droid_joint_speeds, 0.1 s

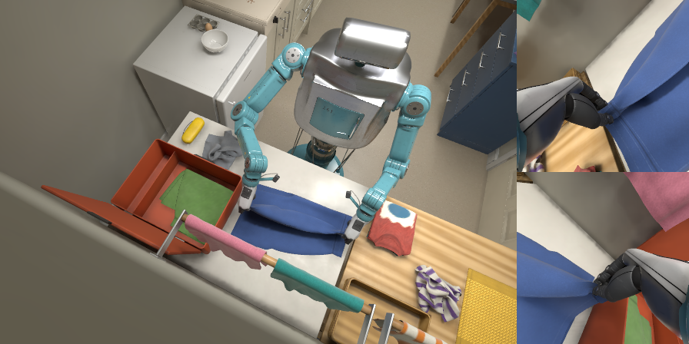R joints 57 25 -44 88 27 -81 39, 611 -178 149, 1 0 -100, 100 0 1, 0, tips 16 38 125, 22 52 126, 5 53 125. L joints 23 17 -12 107 11 -84 16, 521 233 80, 0 0 -100, -100 0 0, 2, tips 15 -38 125, 21 -54 126, 5 -55 125. Torso joints 332. Base. Camera 918 -1 1278, -38 -17 -91, -43 90 2

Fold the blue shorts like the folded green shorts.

[-0.02, 0.16, 0.01, 0.48, 0.09, -0.31, 0.18, 1.00, 0.000, 0.000, 0.000, 0.000, 0.000, 0.000, 0.000, 0.000, 0.000, -0.04, 0.02, 0.01, 0.12, 0.01, -0.08, 0.01, 1.00, 0.000, 0.000, 0.000, 0.000, 0.000, 0.000, 0.000, 0.000, 0.000, 0.000, 0.000, 0.000, 0.00]
